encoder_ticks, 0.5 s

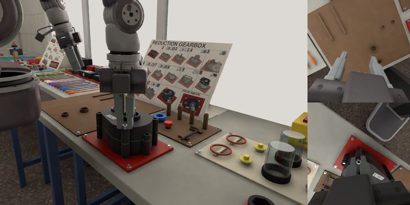R joints 13 3 34 131 0 12 123, 280 -238 978, 0 0 -100, -70 71 0, 12. L joints 9 -6 35 120 34 22 -76, 374 192 1047, 25 -17 -95, -59 -80 -1, 57. Torso joints 771. Base. Camera 13 -607 1168, 66 69 -30, 73 -69 3
2191,2082,2434,3534,2043,2186,3451,12,2152,1984,2443,3410,2437,2298,1178,57,771,0,0,2048

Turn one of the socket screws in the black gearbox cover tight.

2192,2078,2441,3530,2040,2188,3955,0,2152,1984,2443,3410,2437,2298,1178,57,771,0,0,2048
